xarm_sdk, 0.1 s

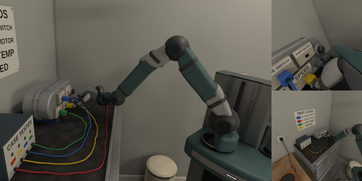R 389 -607 55, 83 -40 -38, -41 -91 6, 12, tips 3 22 125, 17 54 124, 7 45 64. Base. Camera 785 216 448, -67 -66 -33, -72 69 9
arm.set_servo_cartesian([388.9, -606.6, 55.1, 170.8, -67.2, -16.0])
arm.set_gripper_position(107)
arm.move_thumb(2.7, 22.4, 124.5)
arm.move_index(16.8, 54.2, 123.8)
arm.move_middle(6.6, 44.7, 64.5)
base.move(0.0, 0.0, 0.0)

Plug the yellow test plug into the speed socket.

arm.set_servo_cartesian([390.1, -621.9, 55.6, 167.7, -68.9, -13.6])
arm.set_gripper_position(19)
arm.move_thumb(15.7, 35.4, 124.5)
arm.move_index(15.7, 59.5, 124.9)
arm.move_middle(6.6, 43.7, 70.0)
base.move(0.3, 0.0, 0.0)
